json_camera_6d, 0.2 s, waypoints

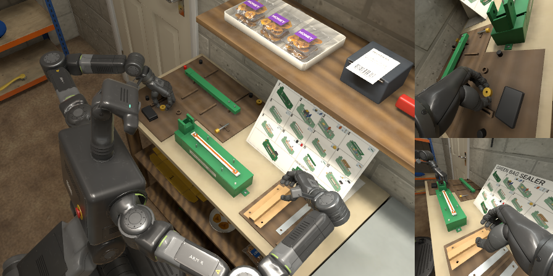R 241 161 1226, -46 36 81, 17 -86 48, 35, tips 15 22 124, 21 72 125, 4 72 125, -12 73 122, -28 74 109. L -186 -135 1635, -7 63 78, -99 -10 0, 21, tips 15 -29 125, 24 -66 126, 6 -64 125, -10 -40 66, -21 -39 59. Base. Camera 2000, 0 -63 -77
{"right": {"position": [0.241, 0.161, 1.226], "rotation": [-0.871, -0.359, -0.334, 0.169, -0.859, 0.483], "gripper": 0.035, "thumb": [0.015, 0.022, 0.124], "index": [0.021, 0.072, 0.125], "middle": [0.004, 0.072, 0.125], "ring": [-0.012, 0.073, 0.122], "little": [-0.028, 0.074, 0.109]}, "left": {"position": [-0.186, -0.135, 1.635], "rotation": [-0.077, 0.771, -0.632, -0.995, -0.102, -0.004], "gripper": 0.021, "thumb": [0.015, -0.029, 0.125], "index": [0.024, -0.066, 0.126], "middle": [0.006, -0.064, 0.125], "ring": [-0.010, -0.040, 0.066], "little": [-0.021, -0.039, 0.059]}, "base": [0.000, 0.000, 0.000]}

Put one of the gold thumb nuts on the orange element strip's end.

{"right": {"position": [0.241, 0.160, 1.226], "rotation": [-0.871, -0.359, -0.334, 0.169, -0.859, 0.483], "gripper": 0.035, "thumb": [0.015, 0.022, 0.124], "index": [0.021, 0.072, 0.125], "middle": [0.004, 0.072, 0.125], "ring": [-0.012, 0.072, 0.122], "little": [-0.027, 0.074, 0.109]}, "left": {"position": [-0.189, -0.132, 1.639], "rotation": [-0.084, 0.773, -0.629, -0.993, -0.116, -0.010], "gripper": 0.016, "thumb": [0.015, -0.031, 0.124], "index": [0.024, -0.059, 0.125], "middle": [0.006, -0.063, 0.125], "ring": [-0.010, -0.041, 0.066], "little": [-0.021, -0.039, 0.059]}, "base": [0.000, 0.000, 0.000]}
